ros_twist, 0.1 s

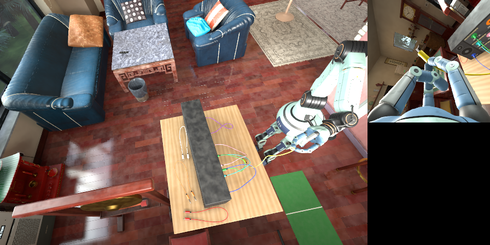R 444 307 521, 97 18 -13, -15 5 -99, 12, tips 0 28 100, 6 3 146, -7 3 146. Base. Camera 942 456 1254, -6 -51 -86, -96 27 -9

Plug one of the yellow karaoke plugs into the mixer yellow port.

twist: {linear: {x: 0.020, y: 0.002, z: 0.142}, angular: {x: -0.09, y: -0.32, z: 0.11}}
gripper: {position: 0.017}
thumb: {thumb_x: 0.000, thumb_y: 0.000, thumb_z: 0.000}
index: {index_x: 0.000, index_y: 0.000, index_z: 0.000}
middle: {middle_x: 0.000, middle_y: 0.000, middle_z: 0.000}
cmd_vel: {linear: {x: 0.000, y: 0.000}, angular: {z: 0.00}}
